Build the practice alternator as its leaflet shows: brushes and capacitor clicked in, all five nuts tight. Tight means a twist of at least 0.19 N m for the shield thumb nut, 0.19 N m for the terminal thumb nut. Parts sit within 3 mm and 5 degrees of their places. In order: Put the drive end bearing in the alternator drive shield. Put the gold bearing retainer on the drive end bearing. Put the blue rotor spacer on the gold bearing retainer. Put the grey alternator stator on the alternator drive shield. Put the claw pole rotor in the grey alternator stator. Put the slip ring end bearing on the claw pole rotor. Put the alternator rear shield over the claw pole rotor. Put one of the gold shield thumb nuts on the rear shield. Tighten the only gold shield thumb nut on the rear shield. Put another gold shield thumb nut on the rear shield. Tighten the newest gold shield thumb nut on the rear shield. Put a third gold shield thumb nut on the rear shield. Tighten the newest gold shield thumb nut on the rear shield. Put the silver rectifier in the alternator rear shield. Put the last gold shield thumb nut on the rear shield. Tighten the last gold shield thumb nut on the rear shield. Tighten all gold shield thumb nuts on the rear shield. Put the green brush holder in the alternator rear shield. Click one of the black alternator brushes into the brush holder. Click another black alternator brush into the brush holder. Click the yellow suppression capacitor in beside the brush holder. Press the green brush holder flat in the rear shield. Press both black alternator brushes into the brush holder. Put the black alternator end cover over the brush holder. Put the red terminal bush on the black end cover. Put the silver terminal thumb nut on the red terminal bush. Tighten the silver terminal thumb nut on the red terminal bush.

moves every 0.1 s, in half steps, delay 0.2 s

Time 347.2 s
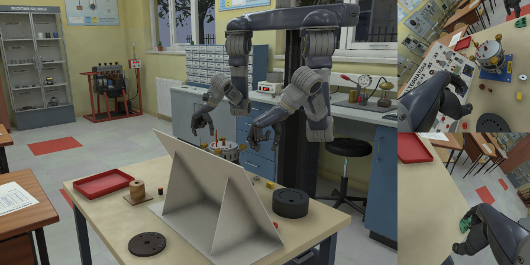C516 R501603595514599495413514548044t515506625i515587626m506544574r490540566l478539560e549585646 L549585493501600500599499483034t516478624i524429626m506429625r490460566l479461560e606583532

R474538590518540504500
R479546574516534503500
R485556553512524503500
R493556530506514503500
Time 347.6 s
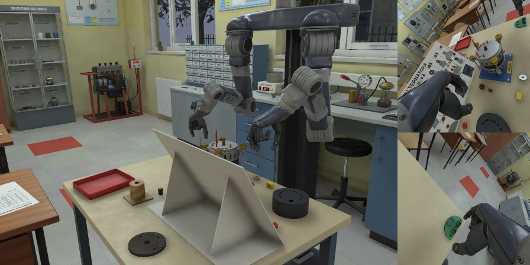C516 R495610613512599504430506572044t515506625i515587626m506544574r490540566l478539560e555584649 L549585493501600500599499483034t516478624i524429626m506429625r490460566l479461560e606583532

R499548512
R500528504 L502498502
R502510502
hold
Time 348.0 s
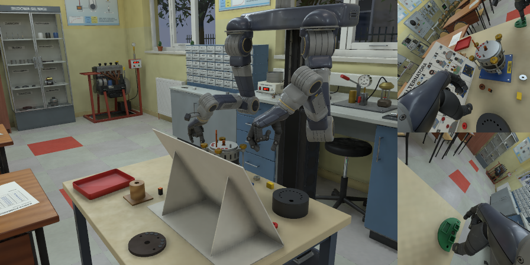C516 R493623621512599508439501580044t515506625i515587626m506544574r490540566l478539560e558583651 L549585493501600500599499483034t516478624i524429626m506429625r490460566l479461560e606583532

hold
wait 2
R500498500
hold
hold
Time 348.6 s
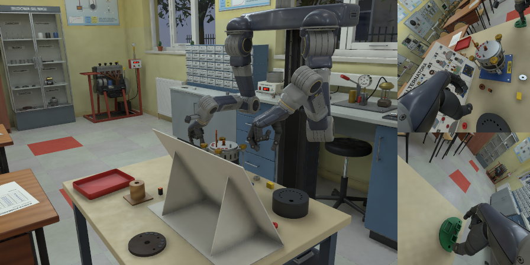C516 R493623621512599508439501580044t515506625i515587626m506544574r490540566l478539560e558583651 L549585493501600500599499483034t516478624i524429626m506429625r490460566l479461560e606583532

hold
R502518500502500502500
R502534498
R502536498
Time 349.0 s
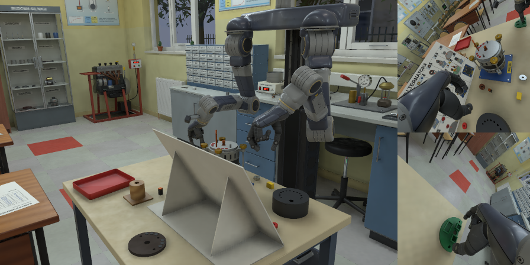C516 R493625620511599508439500580044t515506625i515587626m506544574r490540566l478539560e558583651 L549585493501600500599499483034t516478624i524429626m506429625r490460566l479461560e606583532

R500526500t500503500i500498500
R502514502t500511500i500490500
R502504502t500511500
Rt500501500i501500500
